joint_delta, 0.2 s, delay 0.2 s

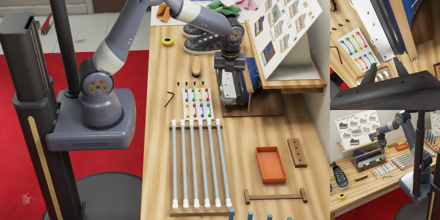R joints -13 40 81 0 60 -68, 531 115 139, -1 0 -100, 99 -16 -1, 50. Torso joints 464. Base. Camera 326 -1271 1144, -2 78 -63, 100 0 -4

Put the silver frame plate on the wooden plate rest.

R529549504498447387500 B500500500
